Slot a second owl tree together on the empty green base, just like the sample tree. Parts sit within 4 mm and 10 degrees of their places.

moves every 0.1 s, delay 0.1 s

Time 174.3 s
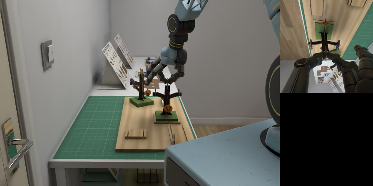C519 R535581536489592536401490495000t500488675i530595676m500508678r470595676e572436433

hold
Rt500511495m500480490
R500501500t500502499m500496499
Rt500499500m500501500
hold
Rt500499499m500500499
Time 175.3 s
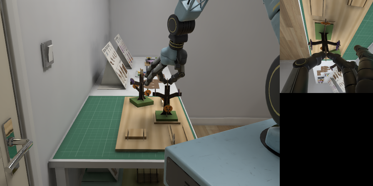C519 R535581536489592536401490495007t500483675i530597675m500513678r470597675e572436433

Rt500486501m500513500
Rt500488500i500514490m500511500r500514490
Rt500493500i500512491r500512491
Rt500497500m500504500
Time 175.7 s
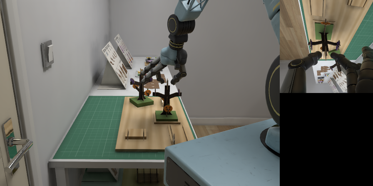C519 R535581536489592536401490495033t500470676i530616664m500526678r470616664e572436433

Ri500506495r500506495
hold
hold
Ri500504497r500504497
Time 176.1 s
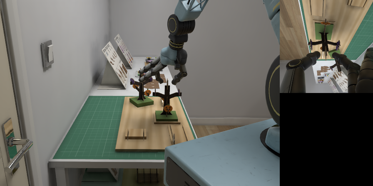C519 R535581536489592536401490495037t500468676i530621660m500529678r470621660e572436433

hold
Ri500503497r500503497
hold
hold
